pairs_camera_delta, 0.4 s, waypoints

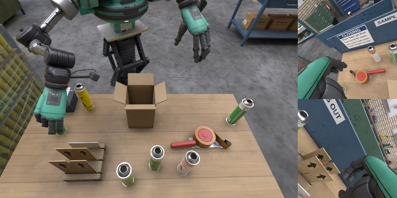R -309 85 509, -40 62 67, 15 77 -62, 25, tips 15 27 125, 24 67 126, 6 67 125, -10 40 66, -21 39 60. L 138 -178 544, -3 62 79, -54 -67 51, 96, tips 15 12 123, 21 -106 124, 4 -106 125, -13 -107 122, -28 -104 102. Base. Camera 784, 3 -62 -78

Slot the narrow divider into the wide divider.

R: position x=+14 y=+78 z=+24 rotation rx=-3.7 ry=-1.2 rz=+10.6 grip=+1 thumb thumb_x=+0 thumb_y=+1 thumb_z=+0 index index_x=+0 index_y=-1 index_z=+0 middle middle_x=+0 middle_y=+0 middle_z=+0 ring ring_x=+0 ring_y=+0 ring_z=+0 little little_x=+1 little_y=+0 little_z=-1 | L: position x=+0 y=+0 z=+0 | base forward=+0 left=+0 turn_left=+0.0
